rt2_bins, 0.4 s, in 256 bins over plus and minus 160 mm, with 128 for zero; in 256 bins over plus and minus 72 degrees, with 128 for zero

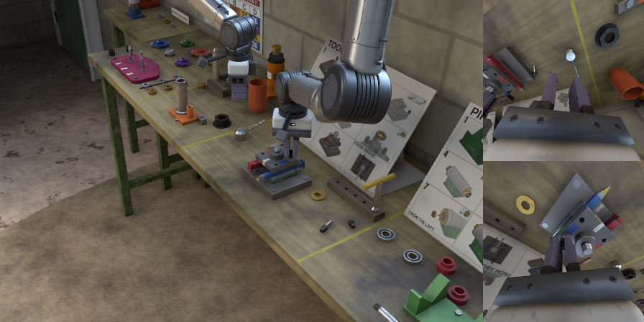R 30 -31 104, 0 -1 -100, -74 67 -1, 9. L 39 214 163, 0 0 -100, 61 79 0, 24. Base. Camera -717 -904 818, 47 69 -55, 82 -57 -1

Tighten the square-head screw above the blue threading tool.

0 128 128 128 128 128 43 239 128 128 128 128 128 128 191 128 128 128
